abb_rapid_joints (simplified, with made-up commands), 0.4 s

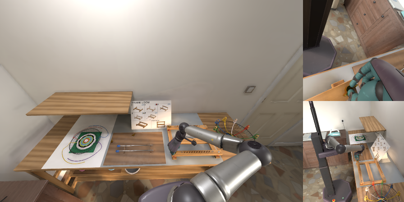R joints 75 83 67 106 120 -69 79, 380 -119 83, 9 -16 -98, -49 85 -18, 0, tips 13 39 121, 16 59 123, 6 44 70, -10 41 62, -21 39 56. Torso joints 849. Base. Camera 27 136 889, 78 -15 -60, -19 -98 0
MoveAbsJ [74.7,82.5,67.1,106.2,119.7,-68.7,78.9], v10, fine, tool0;
g_MoveTo 0.0;
Set_thumb [13.2,38.7,121.4];
Set_index [16.1,58.5,123.1];
Set_middle [6.0,43.7,70.0];
Set_ring [-9.6,40.7,61.7];
Set_little [-20.6,39.0,55.8];
Set_torso [849.0];
Set_base [0.0,0.0,0.0];

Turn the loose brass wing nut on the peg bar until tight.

MoveAbsJ [77.2,82.5,67.2,107.2,120.3,-64.6,86.4], v30, fine, tool0;
g_MoveTo 1.5;
Set_thumb [15.0,34.6,123.6];
Set_index [16.1,59.5,124.1];
Set_middle [6.0,43.8,66.0];
Set_ring [-10.6,41.7,59.2];
Set_little [-20.6,40.5,52.7];
Set_base [-0.1,0.0,0.0];
